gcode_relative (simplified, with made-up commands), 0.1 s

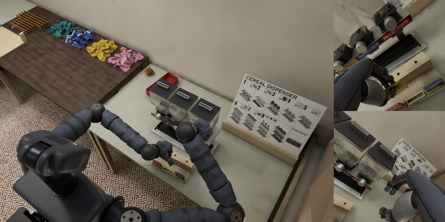R 520 -205 402, 3 1 -100, 100 -3 3, 35, tips 15 22 124, 24 71 125, 6 71 126, -10 40 66, -21 39 59. L 484 -61 143, 0 0 -100, -100 -3 0, 0, tips 15 -39 124, 24 -55 125, 6 -54 125, -10 -42 56, -22 -41 51. Base. Camera -22 -472 1337, 50 38 -78, 56 -83 -5

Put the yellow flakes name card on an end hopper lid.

T1 G91 G1 X0.0 Y0.0 Z0.0 A0.0 B0.0 C0.0 S34.3
T2 G91 G1 X8.3 Y7.0 Z21.4 A-0.1 B0.2 C-0.2 S0.0
